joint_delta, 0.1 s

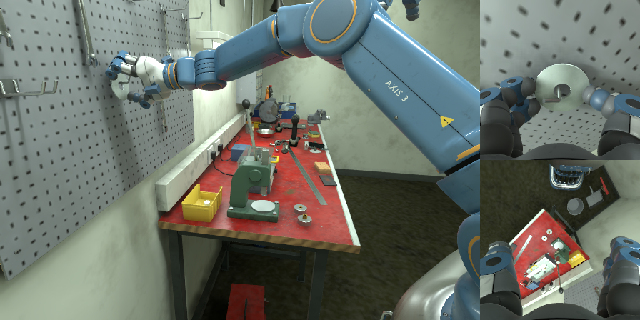R joints -49 19 -19 57 -12 115 -64, 371 -78 657, 0 0 -100, 0 100 0, 115, tips 0 -72 116, 15 70 117, -15 70 117. L joints -22 52 -46 64 -88 32 146, 747 375 497, 70 70 -15, 31 -49 -81, 51, tips 0 38 110, 15 -36 111, -15 -36 110. Torso joints 360. Camera 20 529 550, 78 -53 -33, -55 -83 1

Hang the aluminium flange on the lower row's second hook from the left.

L498505492504486498523496t500498499i499501500m501502499
